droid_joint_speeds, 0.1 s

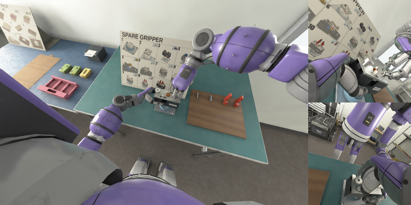R joints 92 24 -96 82 120 -84 -101, 377 -30 992, 0 0 -100, -91 42 0, 17, tips 15 31 124, 24 63 125, 6 62 124, -10 40 62. L joints 2 15 -6 96 97 -47 -5, 380 47 920, -4 -98 -19, -100 4 0, 50, tips 16 -14 124, 22 -78 126, 5 -79 125, -12 -79 121. Torso joints 524. Base. Head 15 61. Camera 85 18 1402, 47 12 -88, 26 -97 0

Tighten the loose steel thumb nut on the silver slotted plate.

[0.11, 0.68, -0.22, 0.86, -0.23, 1.45, 1.83, 0.98, -0.006, -0.013, 0.011, 0.002, 0.011, 0.002, 0.002, 0.012, 0.000, 0.000, 0.000, -0.018, 0.01, 0.00, 0.00, 0.00, 0.01, 0.00, 0.00, 0.64, 0.000, 0.000, 0.000, 0.000, 0.000, 0.000, 0.000, 0.000, 0.000, 0.000, 0.000, 0.000, -0.002, 0.000, 0.000, 0.00, 0.00, 0.00]
